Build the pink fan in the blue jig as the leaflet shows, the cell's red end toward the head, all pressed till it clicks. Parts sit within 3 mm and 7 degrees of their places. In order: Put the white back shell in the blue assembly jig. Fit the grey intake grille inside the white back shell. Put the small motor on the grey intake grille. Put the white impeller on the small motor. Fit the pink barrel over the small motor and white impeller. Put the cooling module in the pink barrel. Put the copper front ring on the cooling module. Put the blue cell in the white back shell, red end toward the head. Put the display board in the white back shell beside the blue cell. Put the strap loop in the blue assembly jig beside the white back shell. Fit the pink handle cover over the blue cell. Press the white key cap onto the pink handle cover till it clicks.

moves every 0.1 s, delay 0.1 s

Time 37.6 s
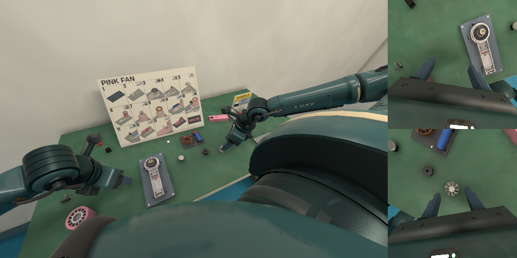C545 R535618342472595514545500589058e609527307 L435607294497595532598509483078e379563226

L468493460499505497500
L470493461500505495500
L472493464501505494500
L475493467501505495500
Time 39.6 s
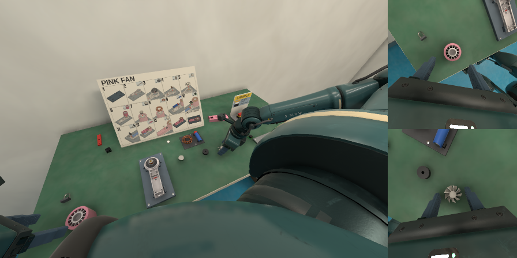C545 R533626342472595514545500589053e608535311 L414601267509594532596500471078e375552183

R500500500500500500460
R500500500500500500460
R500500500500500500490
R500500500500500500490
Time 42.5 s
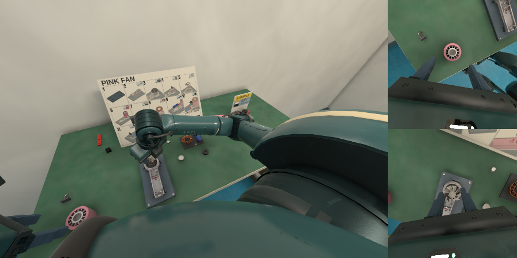C545 R459612322475595519560500580039e540584333 L414601267509594532596500471078e375552183

hold
R500500500
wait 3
R500502499
R500503499
R500505499
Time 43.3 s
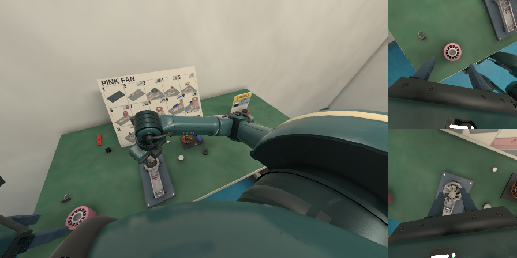C545 R459612322475595519560500580039e540584333 L414601267509594532596500471078e375552183

R500505500
R500506500
R501506500
R501506500
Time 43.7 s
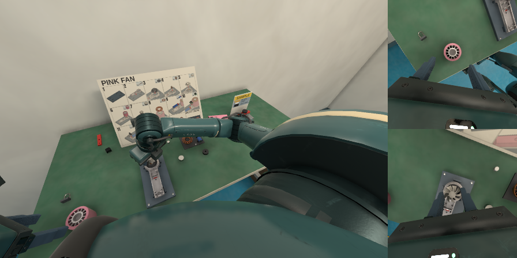C545 R458614321475595519560500580039e541585332 L414601267509594532596500471078e375552183

R500505500
R500506500
R500508500
R500510500
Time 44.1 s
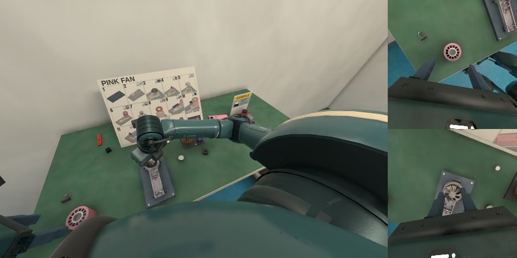C545 R458615322474595519560500580039e541585332 L414601267509594532596500471078e375552183

R500513500
R500514500
R500500501500500500500
R500499500499500499500
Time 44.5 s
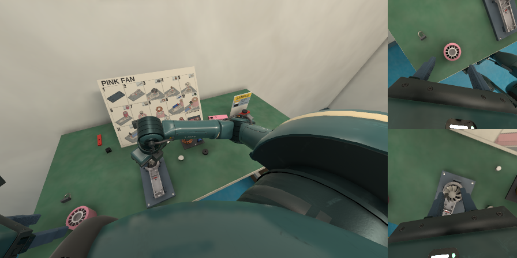C545 R458616322473594519560501580039e541585332 L414601268509594532596500471078e375552183

hold
R500500500
hold
hold
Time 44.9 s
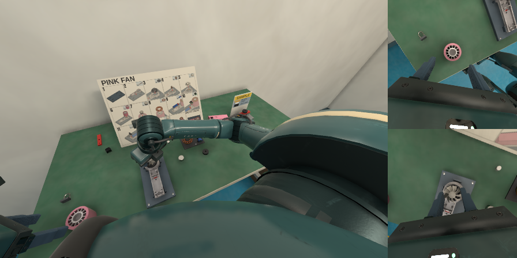C545 R458616322474595518560501580039e541585332 L414601267509594532596500471078e375552183

R501500500500500499519 L501511504
R501499499 L502521507
L502525508
R501497501 L502522507
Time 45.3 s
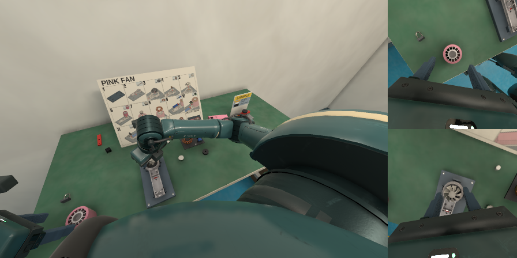C545 R459615321475595518560501580055e541585332 L414607269509594532596500471078e375554184

R508490508500502500500 L502518506
R518483516501505500500 L502512504
R530483525501509500500 L501506502
R540488532500512500500
